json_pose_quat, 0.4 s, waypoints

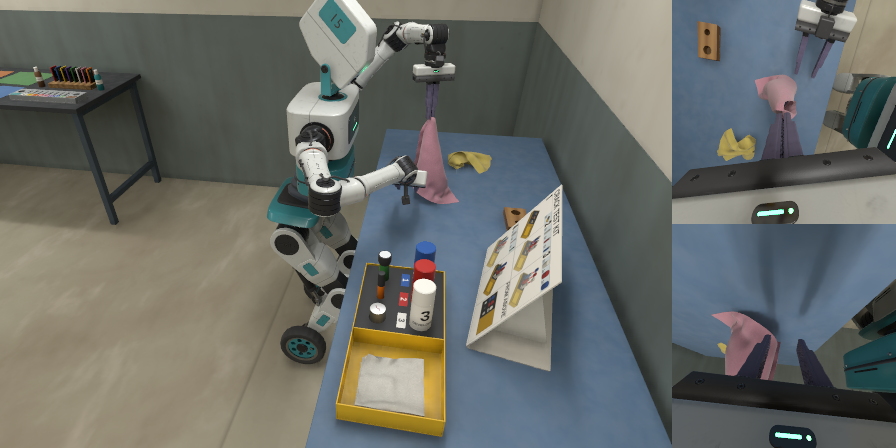R 357 -103 80, 2 75 -66, -100 3 1, 49. L 407 14 302, 2 -7 -100, -94 -33 0, 2. Base. Camera 414 -1517 888, -18 80 -57, 98 21 -1
{"right": {"position": [0.357, -0.103, 0.080], "rotation": [0.292, -0.633, 0.656, 0.289], "gripper": 0.049}, "left": {"position": [0.407, 0.014, 0.302], "rotation": [0.020, 0.816, -0.577, 0.028], "gripper": 0.002}, "base": [0.000, 0.000, 0.000]}

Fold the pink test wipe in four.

{"right": {"position": [0.360, -0.076, 0.073], "rotation": [0.321, -0.635, 0.622, 0.326]}, "left": {"position": [0.407, 0.013, 0.303], "gripper": 0.004}}
